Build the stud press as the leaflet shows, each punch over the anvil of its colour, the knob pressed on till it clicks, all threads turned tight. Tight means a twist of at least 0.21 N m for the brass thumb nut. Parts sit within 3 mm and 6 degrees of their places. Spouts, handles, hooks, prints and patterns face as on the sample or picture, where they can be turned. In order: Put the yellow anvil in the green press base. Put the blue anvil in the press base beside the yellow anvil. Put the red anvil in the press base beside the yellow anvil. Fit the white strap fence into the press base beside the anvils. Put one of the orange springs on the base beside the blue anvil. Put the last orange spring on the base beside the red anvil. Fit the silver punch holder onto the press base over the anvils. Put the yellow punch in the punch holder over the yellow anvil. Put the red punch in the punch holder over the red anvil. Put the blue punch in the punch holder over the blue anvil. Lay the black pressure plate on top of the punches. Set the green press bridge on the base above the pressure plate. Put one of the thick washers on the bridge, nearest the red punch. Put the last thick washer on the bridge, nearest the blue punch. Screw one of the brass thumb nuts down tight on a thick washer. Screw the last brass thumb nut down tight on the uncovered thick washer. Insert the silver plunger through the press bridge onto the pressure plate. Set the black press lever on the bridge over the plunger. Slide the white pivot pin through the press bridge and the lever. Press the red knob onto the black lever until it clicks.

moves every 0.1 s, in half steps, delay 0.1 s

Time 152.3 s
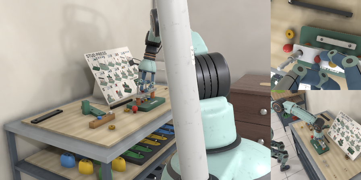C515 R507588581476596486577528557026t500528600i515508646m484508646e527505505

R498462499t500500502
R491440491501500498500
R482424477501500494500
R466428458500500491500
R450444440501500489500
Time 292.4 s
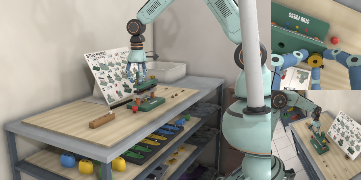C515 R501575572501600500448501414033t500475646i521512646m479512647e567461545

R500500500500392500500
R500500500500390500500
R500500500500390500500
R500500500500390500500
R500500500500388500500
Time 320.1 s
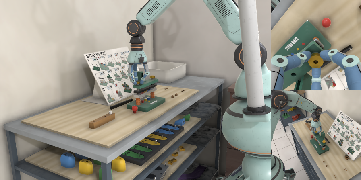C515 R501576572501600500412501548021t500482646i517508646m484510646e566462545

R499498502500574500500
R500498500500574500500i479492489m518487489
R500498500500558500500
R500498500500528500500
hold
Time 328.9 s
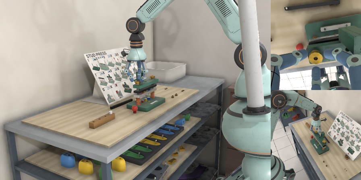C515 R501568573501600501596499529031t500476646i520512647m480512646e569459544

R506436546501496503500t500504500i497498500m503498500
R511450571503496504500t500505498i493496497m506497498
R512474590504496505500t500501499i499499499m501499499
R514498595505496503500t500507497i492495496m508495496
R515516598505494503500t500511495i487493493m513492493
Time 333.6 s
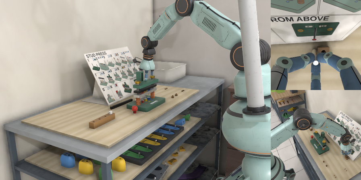C515 R514595655491598519589500545006t500489646i508505646m489506646e563487582

R500478500
R500486500
hold
hold
hold
R509484500
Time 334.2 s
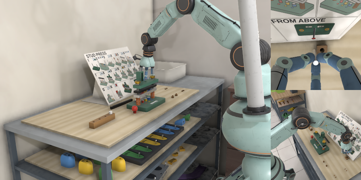C515 R514592655491598519589500545006t500489646i508505646m489506646e564486582

R518464496
R518446473
R513436448498500499500
R510434429
R507438420
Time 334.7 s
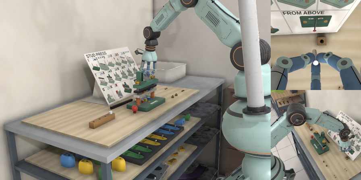C515 R517578645491598519589500545006t500489646i508505646m489506646e569473572

R502444418497502501500
R499446414496502500500
R498450411
R496454411
R494460407
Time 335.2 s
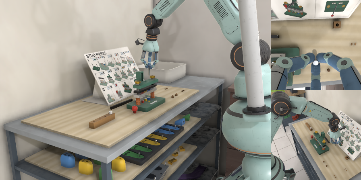C515 R517563621491598518590500544006t500489646i508505646m489506646e577459555

R492466406
R490476405496500500500
R488488406i485490490m515490490
R483508410
R482526421
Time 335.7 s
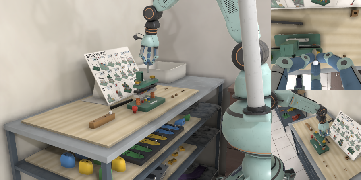C515 R514558598491598517590501544006t500489646i508505646m489506646e583453543

R484532447
R489530469
R493520487
hold
hold
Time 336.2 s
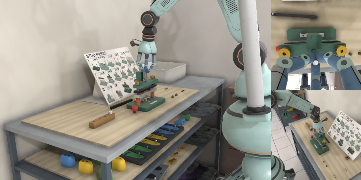C515 R511565587491598516590501544006t500489646i508505646m489506646e581454542

hold
R500504500497500501500
R502510501495500502500
R502512501496500500500
R500510500
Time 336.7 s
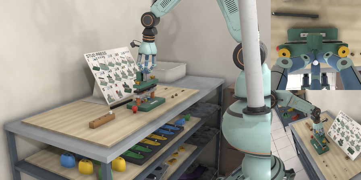C515 R511566587490599514590503544006t500489646i509505646m489506646e580454543

R498514499
R500522500
R500524500
R500522500
R500520500
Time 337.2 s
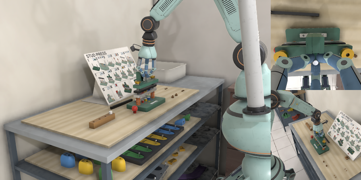C515 R511572587491599514590503544006t500489646i509505646m489506646e577456545

R500514500
R500508500
hold
hold
Rt500509495i489493493m512493493
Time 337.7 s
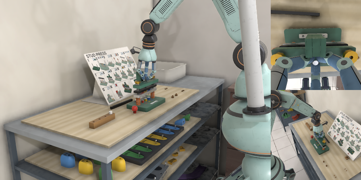C515 R511574587491599514590503544006t500489646i509505646m489505646e576456545

Rt500503499i496497498m504498498
Rt500499500i501500500m499500500
Rt500497500i503502500m497502500
Rt500495500i504503500m496502500
Rt500494500i506504500m495503500
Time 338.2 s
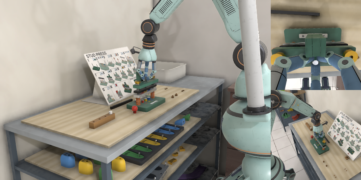C515 R511574587491599514590503544014t500484646i512507647m486507646e576456545

Rt500496500m498502500
Rt500499500i503502500
hold
hold
R500482500
R498464499
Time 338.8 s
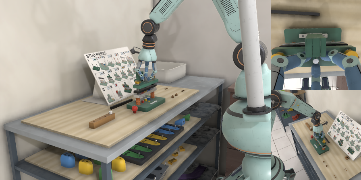C515 R511574587491599513590502544020t500482646i516509647m485509646e577456545

R491452491500496500500
R479450480499490497500
R450458470498476495500
R424476468497462492500
R413510476498452490500
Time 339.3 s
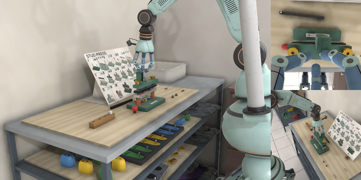C515 R501561581492599511581500559020t500482646i516509647m485509646e575456543

R418546489497448489500
R430570500496446491500
R442582508495446493500
R454590515495446493500
R464596522495446493500
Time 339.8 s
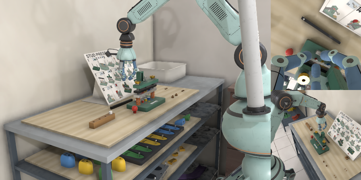C515 R483580581498600504541497591020t500482646i516509647m485509646e554472550

R477594527496454495500
R491588527496462498500
R502568523498476499500
R507548517498488499500
R504524509
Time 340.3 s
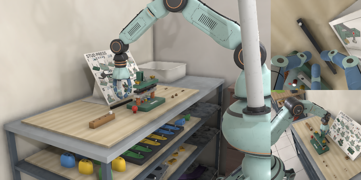C515 R481600587501600500513499599020t500482646i516509647m485509646e544486557

hold
hold
hold
hold
Rt500502500i504502499m502499500
hold
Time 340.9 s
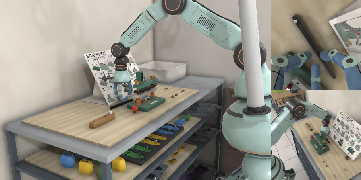C515 R481602588501600500512500599020t500483646i516509646m485509646e544487558

Ri505503500
hold
hold
hold
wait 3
R500512500
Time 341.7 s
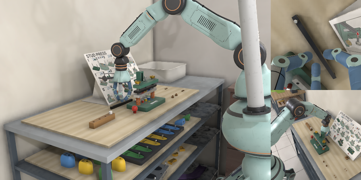C515 R481602588501600500512500599021t500484646i521512646m486508646e544487558

R500524500
R500526500
R500522500
R500514500
R500506500
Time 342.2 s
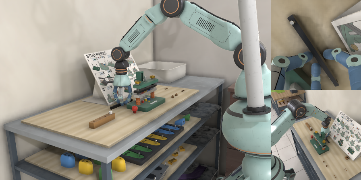C515 R481608588501600500512500599021t500484646i521512646m486508646e542490559

hold
Rt500500501
Rt500504500i496498500m503498500
R500502500
R500504500t500505500i496498500m504498500
Rt500505500i496498500m504498500
Ri496498500m504498500
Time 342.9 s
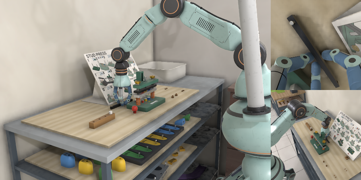C515 R481608588501600500512500599013t500489647i517510646m490506646e542490558

Rt500505500i496498500m504498500
Rt500505500i501500500m504497500
Rt500506497i493495496m507496496
R500494500t500514490i480488488m518489486
R500482500t500522483i470482478m527484475
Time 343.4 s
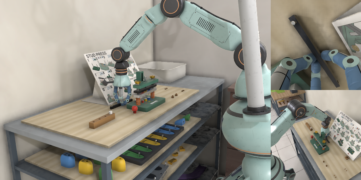C515 R481607588501600500512500599006t500493647i516509646m494504646e543489558

R500474500t500523483i469482476m528484474
R500480500
R500488500
R500494500i470483477
hold
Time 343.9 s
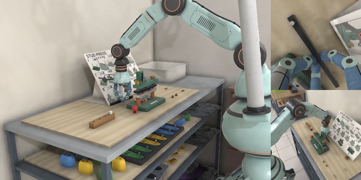C515 R481603588501600500512500599003t500494645i514508646m495503645e544487558

hold
R496478494500496500500
R496454487500490500500
R501430480498476499500
R507416477496462495500
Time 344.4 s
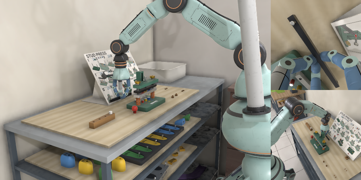C515 R480594585501600500503500600003t500494645i514508646m495503645e547482555

R516414477496452495500
R524416476496448495500
R532424476494446495500
R536432478492444494500
R541440481491446495500
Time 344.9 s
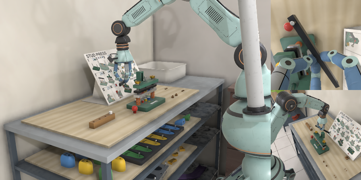C515 R488571578507600496451507587003t500494645i514508646m495503645e556471550

R548444482490446497500
R556448484490446497500
R559454485490446497500
R565460488490446497500
R570468491489448499500
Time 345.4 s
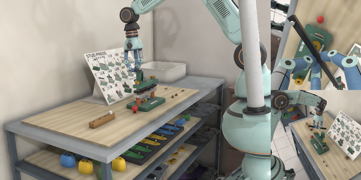C515 R503559574511599492418514555003t500494645i514508646m495503645e569460546

R577478495489448499500
R582490502489448499500
R579514516488452501500
R565536527489458499500
R542542528494472499500
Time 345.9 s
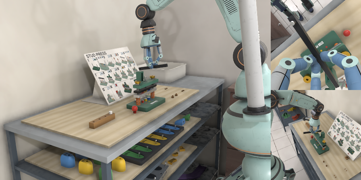C515 R525561577516598487402517509003t500494645i514508646m495503645e579455544

R518536523498488499500
R508520511
R501506503500500500500
hold
hold
R496500503
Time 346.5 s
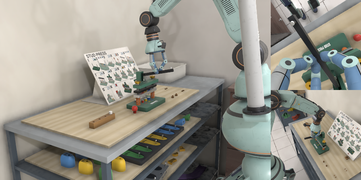C515 R526565579516598487402517506003t500494645i514508646m495503645e578456546

R494500504
R495500502
hold
hold
R500500500498498499500
